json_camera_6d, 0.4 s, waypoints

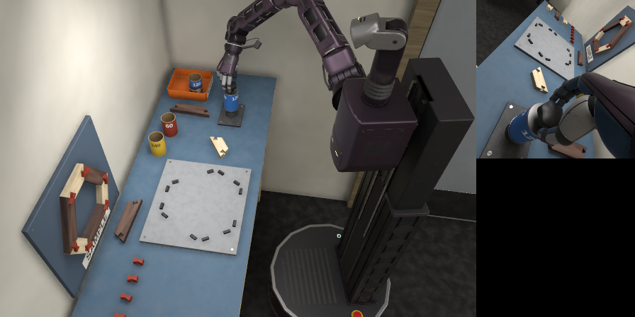R -26 -267 1543, 0 65 76, -40 70 -59, 40, tips 13 13 105, 20 65 105, 5 65 106, -8 34 55, -18 33 50. Base. Camera 1165, 0 -64 -77
{"arm": {"position": [-0.026, -0.267, 1.543], "rotation": [0.916, 0.303, -0.262, -0.401, 0.699, -0.592], "gripper": 0.040, "thumb": [0.013, 0.013, 0.105], "index": [0.020, 0.065, 0.105], "middle": [0.005, 0.065, 0.106], "ring": [-0.008, 0.034, 0.055], "little": [-0.018, 0.033, 0.050]}, "base": [0.000, 0.000, 0.000]}

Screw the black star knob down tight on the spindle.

{"arm": {"position": [-0.026, -0.266, 1.542], "rotation": [0.771, 0.485, -0.412, -0.636, 0.593, -0.493], "gripper": 0.019, "thumb": [0.013, 0.027, 0.103], "index": [0.019, 0.056, 0.104], "middle": [0.005, 0.056, 0.104], "ring": [-0.008, 0.034, 0.055], "little": [-0.018, 0.033, 0.050]}, "base": [0.000, 0.000, 0.000]}
